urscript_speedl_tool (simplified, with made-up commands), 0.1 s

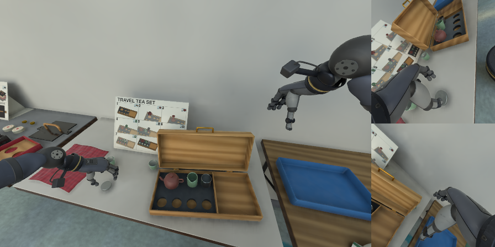R 310 247 387, 0 100 0, 5 0 100, 96, tips 15 -12 123, 21 106 124, 4 106 125, -13 107 122, -28 104 102. L -354 564 353, 0 100 0, -87 0 -49, 57, tips 15 -11 124, 24 -82 125, 6 -83 125, -10 -41 66, -22 -39 60. Base. Camera 636, 0 59 81, 100 0 0

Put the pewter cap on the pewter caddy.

right: speedl(in_tool([0.000, 0.000, 0.000, 0.00, 0.00, 0.00]), a=5)
right: rq_move(0)
right: set_thumb([0.000, 0.000, 0.000])
right: set_index([0.000, 0.000, 0.000])
right: set_middle([0.000, 0.000, 0.000])
right: set_ring([0.000, 0.000, 0.000])
right: set_little([0.000, 0.000, 0.000])
left: speedl(in_tool([-0.042, 0.035, 0.074, -0.03, 0.00, 0.08]), a=5)
left: rq_move(103)
left: set_thumb([0.000, 0.000, 0.000])
left: set_index([0.000, 0.000, 0.000])
left: set_middle([0.000, 0.000, 0.000])
left: set_ring([0.000, 0.000, 0.000])
left: set_little([0.000, 0.000, 0.000])
set_base([0.000, 0.000, 0.00])
